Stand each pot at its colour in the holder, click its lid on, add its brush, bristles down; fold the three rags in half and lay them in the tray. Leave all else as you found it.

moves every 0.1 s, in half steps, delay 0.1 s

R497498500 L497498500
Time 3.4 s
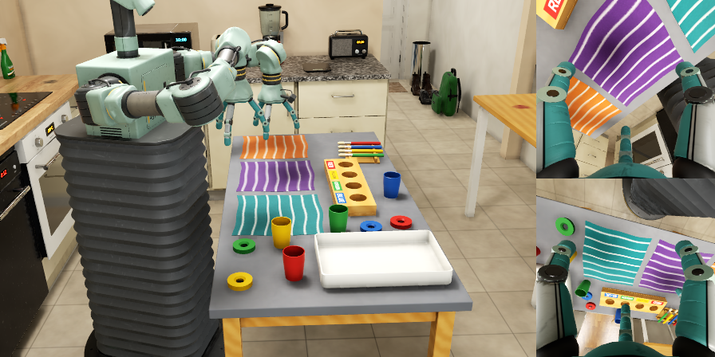C524 R476623608500600500528500596142t500418647i571541647m429541647e458582543 L501643673500600500472500404142t500582647i571459647m429459647e496596741

B502497497
B507490489
B514479477
B520469466
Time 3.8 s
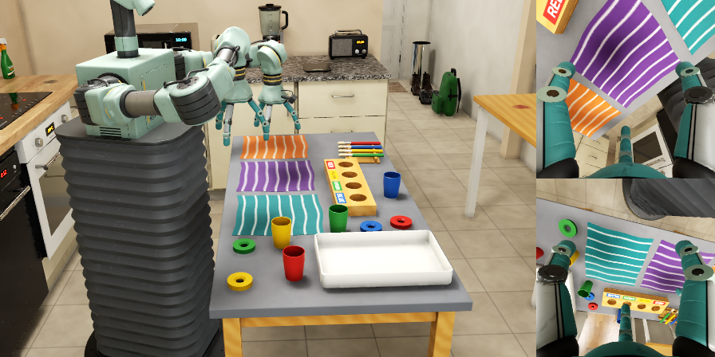C524 R475623603500600499531501595142t500418647i571541647m429541647e456582536 L502643666500600499469499405142t500582647i571459647m429459647e500596733

B525460456
B530452448
B533446442
B534443439
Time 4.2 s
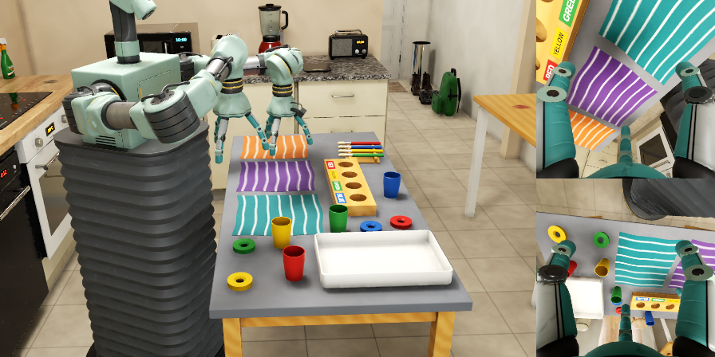C524 R474623566499600500545500589142t500418647i571541647m429541647e444582505 L509643626499600500456500410142t500582647i571459647m429459647e517596694

B534442438
B534444440
R494496503 B532447443
B529453449
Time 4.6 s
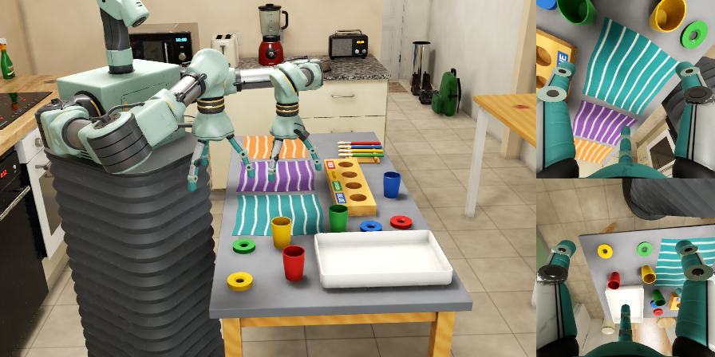C524 R463623527500600500559500580142t500418647i571541647m429541647e424582472 L509643579500600500441500419142t500582647i571459647m429459647e528596646

B525460456
L497496506 B520469466
B513479477
B506491490
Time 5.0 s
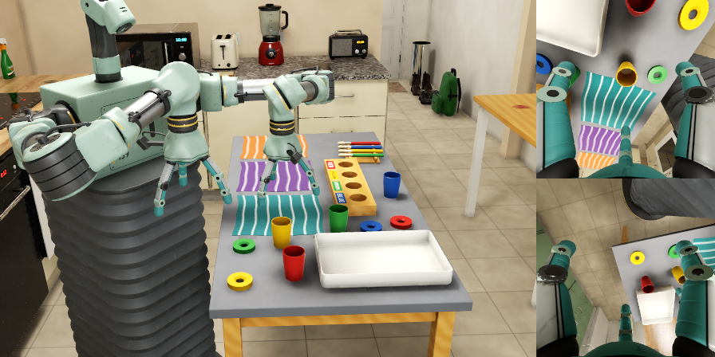C524 R454623503500600501567499574142t500418647i571541647m429541647e410582454 L505643550500600501433501426142t500582647i571459647m429459647e531596616

hold
hold
hold
hold
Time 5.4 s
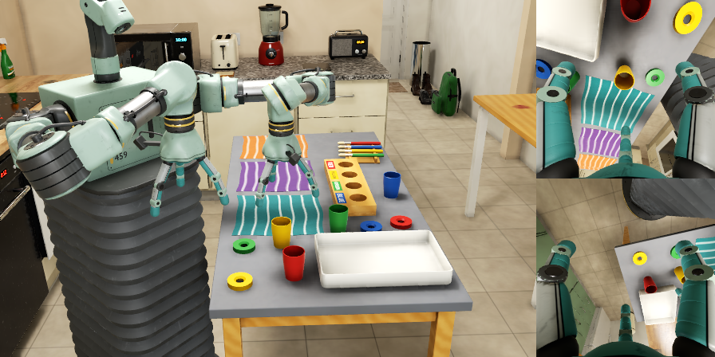C524 R454623505500600500568501574142t500418647i571541647m429541647e409582453 L505643552500600500433500426142t500582647i571459647m429459647e531596615

hold
hold
hold
hold
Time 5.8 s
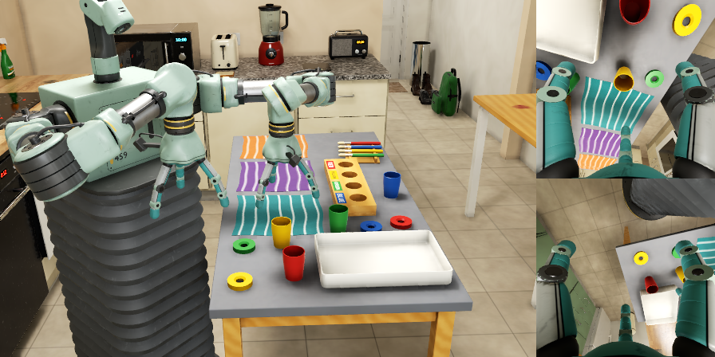C524 R454623503500600500568500574142t500418647i571541647m429541647e409582453 L505643550500600500433500426142t500582647i571459647m429459647e531596614

R489498497 L497500506t500497500i498501500m502501500
R478498488 L497506506t500489500i490506500m510506500
R460498471 L497512506500498500500t500488500i490506500m510506500
R447498462 L495516507t500490500i491505500m509505500
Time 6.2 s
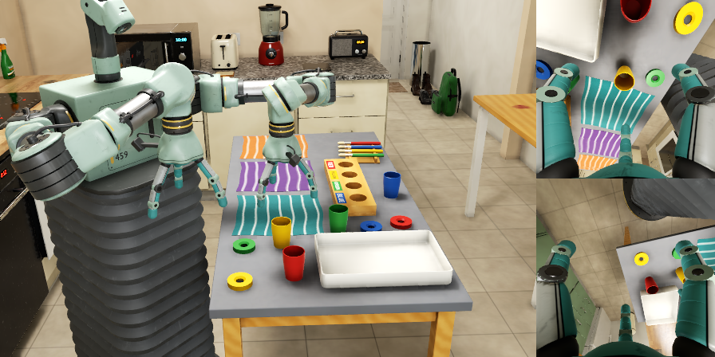C524 R451623502500600500568500574142t500418647i571541647m429541647e406582452 L505644551500600500433500426128t500572647i562464647m438464647e531596615

R437498454 L495518510500496500500t500493500i491505500m509505500
R433498453 L494520511500496500500t500495500i490506500m510505500
R433496453 L495522513500496500500t500495500i491505500m509505500
R433496453 L495522513500496500500t500494500i490505500m509506500
